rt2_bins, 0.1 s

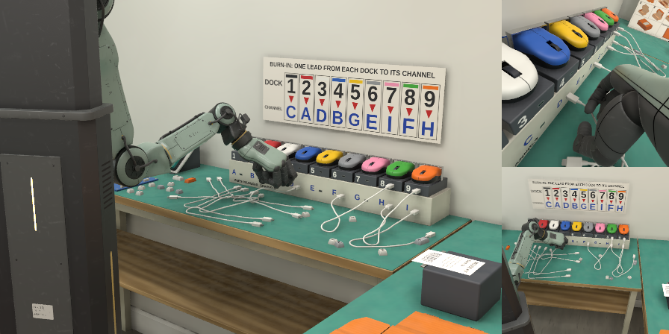R 497 -374 40, 34 -14 -93, -33 -94 2, 6, tips 21 38 128, 24 75 130, 8 52 85, -14 48 76. Base. Camera -1298 -671 552, 95 20 -24, 21 -98 0

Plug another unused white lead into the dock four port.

0 125 140 127 128 128 141 241 128 128 128 128 128 128 128 128 128 128 128 128 128 128 128
